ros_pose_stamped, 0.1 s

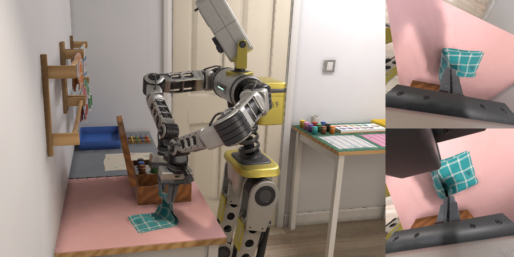R 355 93 110, 15 13 -98, 98 10 16, 2. L 336 181 102, 11 -21 -97, 99 10 9, 2. Base. Camera 572 1535 716, -22 -94 -25, -98 22 2
right_pose: {position: {x: 0.3547, y: 0.0928, z: 0.1097}, orientation: {x: 0.664, y: 0.741, z: 0.098, w: 0.015}}
right_gripper: {position: 0.0022}
left_pose: {position: {x: 0.3355, y: 0.1810, z: 0.1020}, orientation: {x: 0.668, y: 0.734, z: -0.041, w: 0.114}}
left_gripper: {position: 0.0018}
base: {forward: 0.0000, left: 0.0000, turn_left: 0.000}

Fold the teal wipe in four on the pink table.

right_pose: {position: {x: 0.3796, y: 0.0992, z: 0.1050}, orientation: {x: 0.665, y: 0.740, z: 0.099, w: 0.038}}
right_gripper: {position: 0.0049}
left_pose: {position: {x: 0.3569, y: 0.1860, z: 0.0967}, orientation: {x: 0.670, y: 0.731, z: -0.052, w: 0.121}}
left_gripper: {position: 0.0000}
base: {forward: -0.0002, left: -0.0001, turn_left: 0.000}
